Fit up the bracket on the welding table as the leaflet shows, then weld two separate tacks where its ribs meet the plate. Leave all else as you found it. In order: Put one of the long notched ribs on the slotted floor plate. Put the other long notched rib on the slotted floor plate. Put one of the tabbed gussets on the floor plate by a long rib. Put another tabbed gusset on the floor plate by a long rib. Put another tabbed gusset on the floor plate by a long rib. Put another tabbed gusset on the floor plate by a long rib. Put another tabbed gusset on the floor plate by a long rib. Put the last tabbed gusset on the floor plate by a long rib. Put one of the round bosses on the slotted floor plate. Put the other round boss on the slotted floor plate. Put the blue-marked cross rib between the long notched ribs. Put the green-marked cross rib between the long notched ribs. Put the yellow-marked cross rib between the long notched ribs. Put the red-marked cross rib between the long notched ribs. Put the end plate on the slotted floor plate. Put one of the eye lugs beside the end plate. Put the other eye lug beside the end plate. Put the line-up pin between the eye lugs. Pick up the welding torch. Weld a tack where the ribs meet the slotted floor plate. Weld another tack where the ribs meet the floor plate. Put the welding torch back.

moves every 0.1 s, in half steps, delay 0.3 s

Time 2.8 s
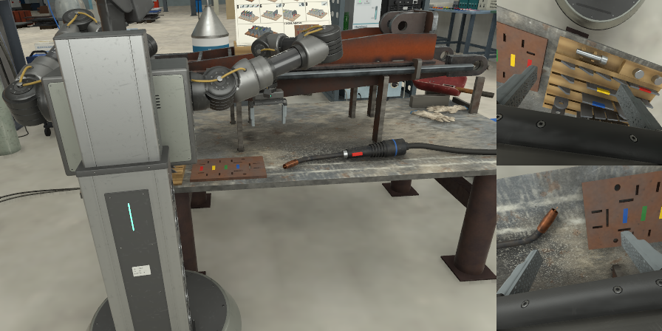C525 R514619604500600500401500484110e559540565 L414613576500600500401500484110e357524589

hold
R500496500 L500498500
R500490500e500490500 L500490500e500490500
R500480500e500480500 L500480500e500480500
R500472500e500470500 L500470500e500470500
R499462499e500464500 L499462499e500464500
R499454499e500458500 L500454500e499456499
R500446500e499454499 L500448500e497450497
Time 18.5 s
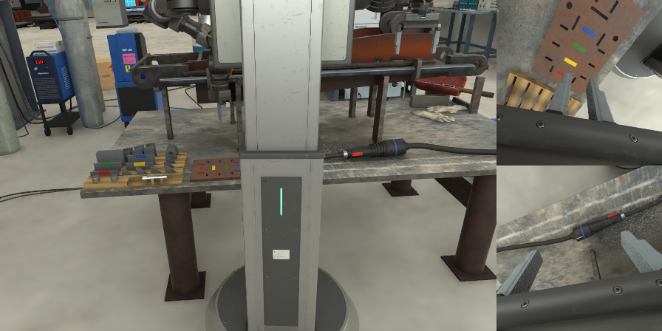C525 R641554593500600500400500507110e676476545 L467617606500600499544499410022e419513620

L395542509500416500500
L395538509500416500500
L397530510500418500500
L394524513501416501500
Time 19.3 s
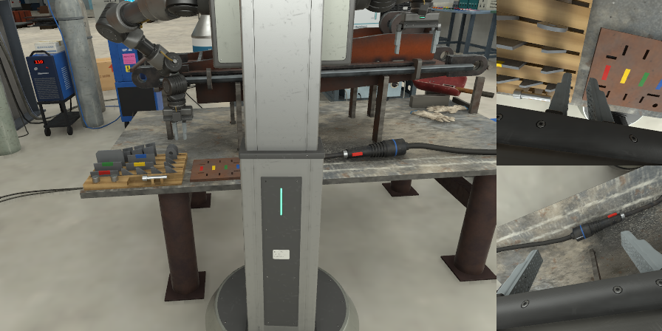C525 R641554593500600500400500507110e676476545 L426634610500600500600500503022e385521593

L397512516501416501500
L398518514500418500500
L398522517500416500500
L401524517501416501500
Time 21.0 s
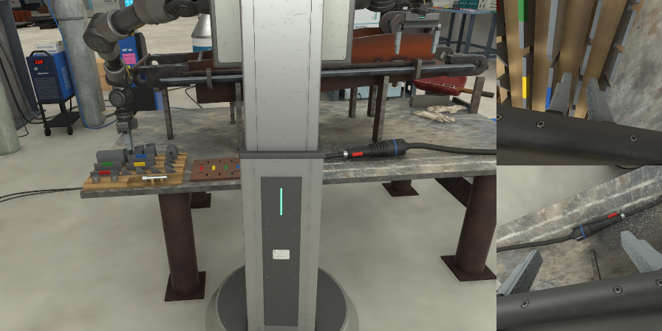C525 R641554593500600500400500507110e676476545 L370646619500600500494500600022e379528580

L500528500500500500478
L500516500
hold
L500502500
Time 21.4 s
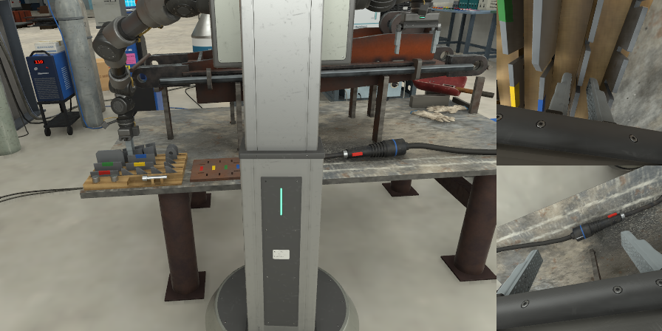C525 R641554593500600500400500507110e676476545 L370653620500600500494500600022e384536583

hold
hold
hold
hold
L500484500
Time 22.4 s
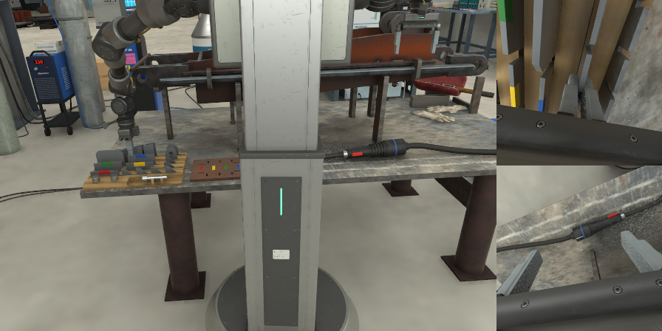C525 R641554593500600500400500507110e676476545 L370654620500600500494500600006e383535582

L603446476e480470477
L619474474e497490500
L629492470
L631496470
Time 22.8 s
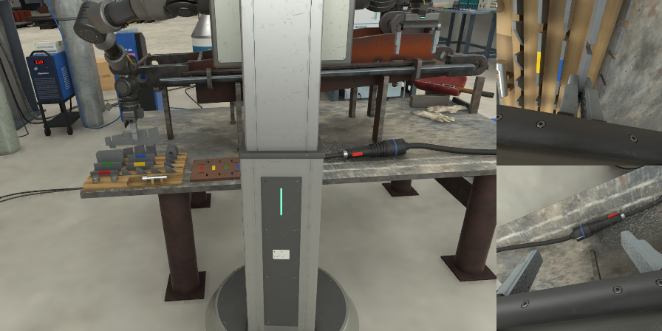C525 R641554593500600500400500507110e676476545 L378634617499600500493500600006e374519576

L630498469
L627498469
L627510469e545536554
L626526470e558546561
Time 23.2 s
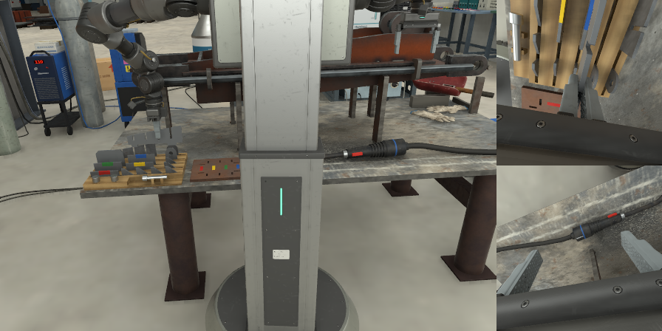C525 R641554593500600500400500507110e676476545 L403632611499600500493500600006e375519577

L623538470e569558561
L622544469e579566556
L620546470e586568552
L619546472e593568545
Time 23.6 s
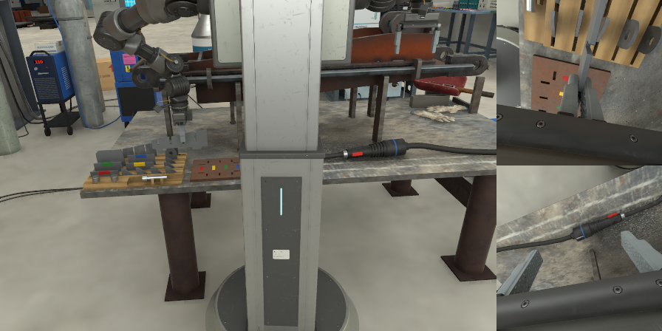C525 R641554593500600500400500507110e676476545 L432635604500600500493500600006e383527588

L609546473e592566535
L600544476e589562524
L575538482e569548513
L547526490e544528507
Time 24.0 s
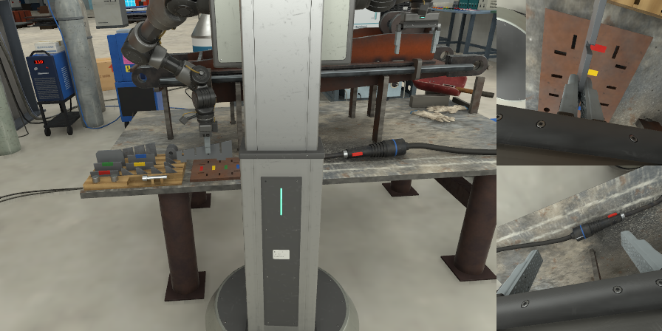C525 R641554593500600500400500507110e676476545 L454644599500600500493500600006e401541598

L520514494e520514503
L506502497e506504500
Le499498499
hold
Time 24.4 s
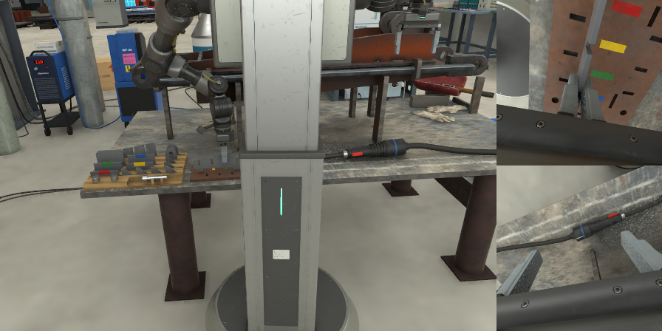C525 R641555593500600500400500507110e676476545 L470654595500600500493500600006e416552602

hold
hold
L499496504
L497498506501500499500
L499504504
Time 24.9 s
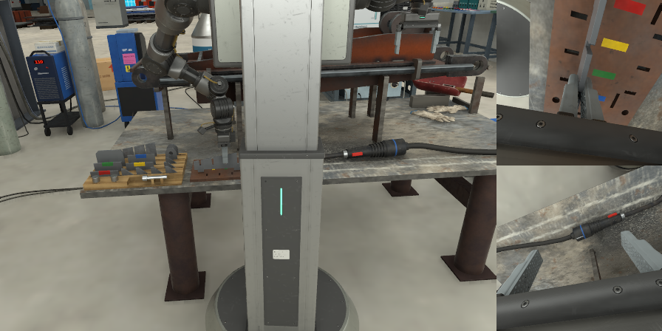C525 R641555593500600500400500507110e676476545 L471654595500600500493500600006e417552601

L499508499
L501508499
L500506500
L500506500
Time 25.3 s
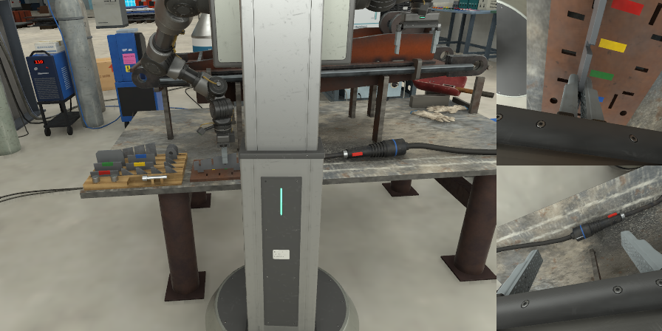C525 R641554593500600500400500507110e676476545 L470655596501600500493500600006e416552601

L499508499
L500508500
L500504500
L500500500
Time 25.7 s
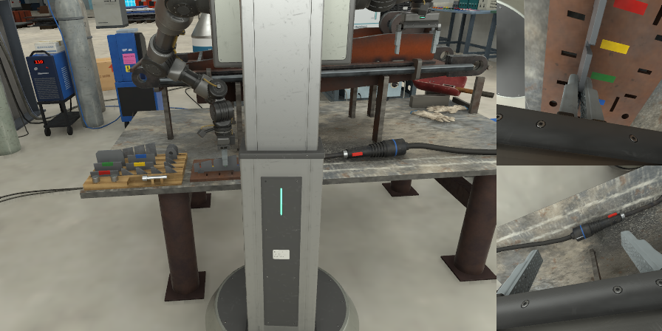C525 R641555593500600500400500507110e676476545 L470657596501600500493500600006e416553600

hold
hold
hold
hold
L500496500
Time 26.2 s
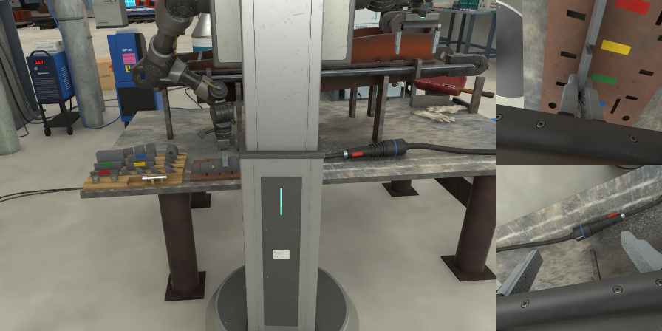C525 R641555593500600500400500507110e676476545 L470658596501600500493500600006e417554600

hold
hold
hold
L500500500500500500516
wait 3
L499494499
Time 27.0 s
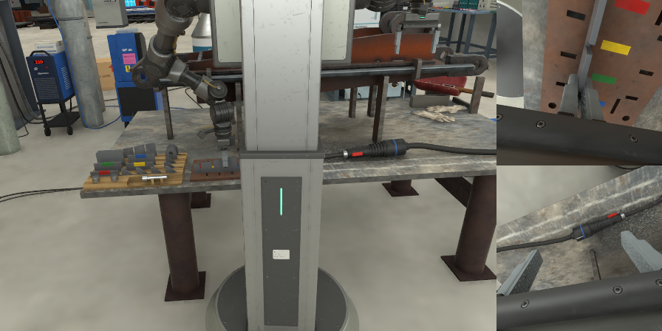C525 R641554593500600500400500507110e676476545 L470658596501600500494500600008e417554600

L499480499
L500458500
L500428500
L493412504
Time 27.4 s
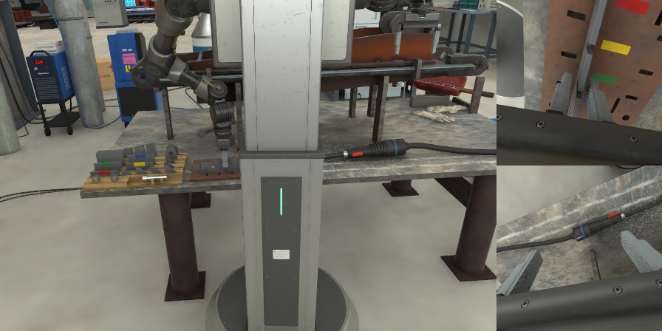C525 R641555593500600500400500507110e676476545 L470657596501600500493500600022e417554600

L476422510
L453448516
L422476524e435452483
L400492533e421454466
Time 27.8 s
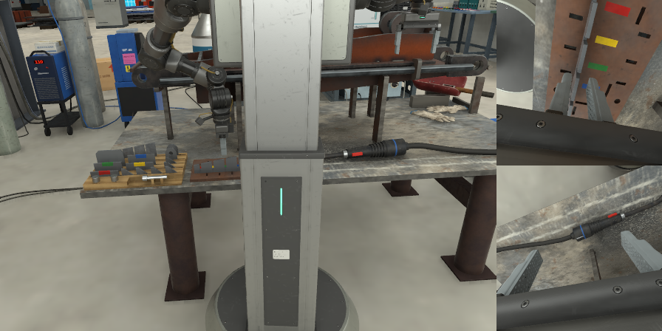C525 R641555593500600500400500507110e676476545 L469642596501600501494499600022e413548603

L385498538e415456452
L383500538e421458446
L378500540
L378500540
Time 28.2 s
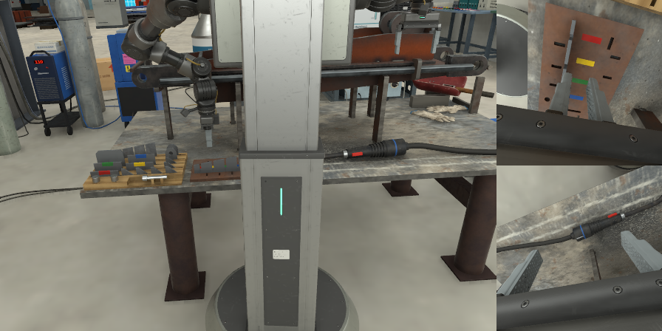C525 R641555593500600500400500507110e676476545 L456638601500600500493500600022e401538600

L381500540
L381498543
L380498541
L378500540e479476482
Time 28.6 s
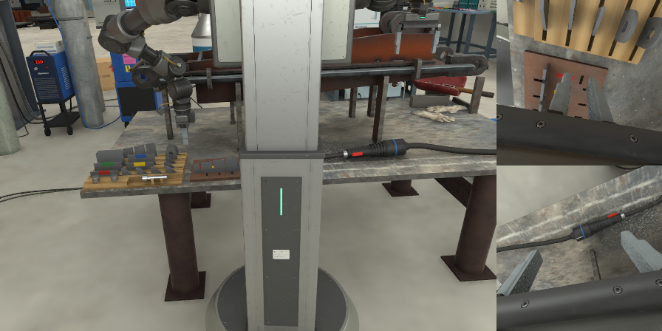C525 R641555593500600500400500507110e676476545 L428638610501600500494500600022e386530589

L381500540
L380500541500500503500
L383502538
L385510538
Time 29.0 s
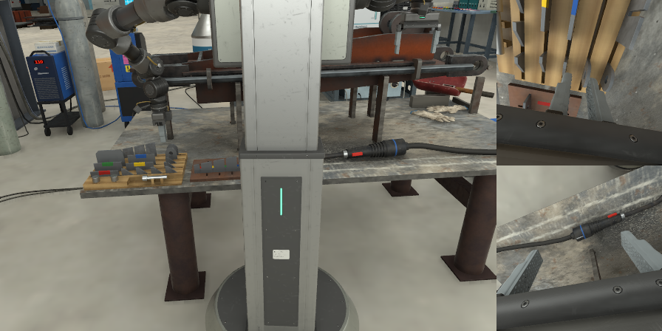C525 R641554593500600500400500507110e676476545 L403638619501600500494500600022e379525583

L397526535
L415538528
L442536521
L466524511
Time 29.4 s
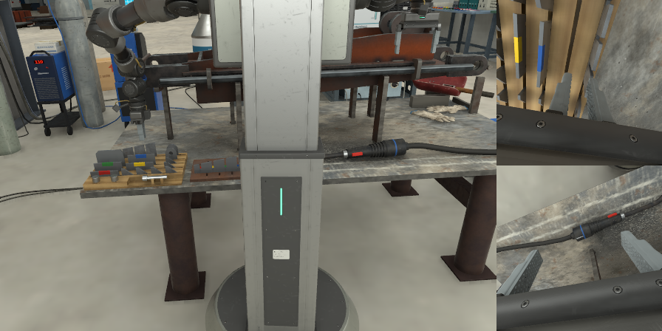C525 R641554593500600500400500507110e676476545 L380639627500600500494500600022e379524583

L486512506
hold
hold
hold
